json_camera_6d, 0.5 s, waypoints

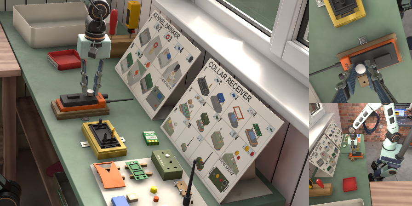R -210 -47 1664, -13 86 49, -94 4 -33, 23. Base. Camera 1697, 13 -86 -49
{"arm": {"position": [-0.210, -0.047, 1.664], "rotation": [0.308, 0.503, -0.807, -0.942, 0.042, -0.333], "gripper": 0.023}, "base": [0.000, 0.000, 0.000]}

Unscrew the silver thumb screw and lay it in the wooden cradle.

{"arm": {"position": [-0.210, -0.047, 1.664], "rotation": [0.981, 0.185, -0.056, -0.138, 0.468, -0.873], "gripper": 0.013}, "base": [0.000, 0.000, 0.000]}
